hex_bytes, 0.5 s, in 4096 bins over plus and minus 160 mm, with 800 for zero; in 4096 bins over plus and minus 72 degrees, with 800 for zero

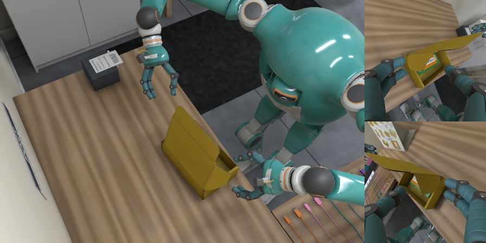R -45 963 730, 19 65 -73, -82 51 24, 65, tips 0 -42 145, 12 40 147, -12 40 147. L 177 959 445, -66 65 37, -3 -52 85, 65, tips 0 42 146, 12 -41 146, -12 -40 147. Base. Camera 1199, 2 84 54, 100 -2 0

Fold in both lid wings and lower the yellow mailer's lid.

7EE7EDB127FD8038057CB8008008008008008008008008007E37D4B068008008007C88008008008008008008008008008017FC800
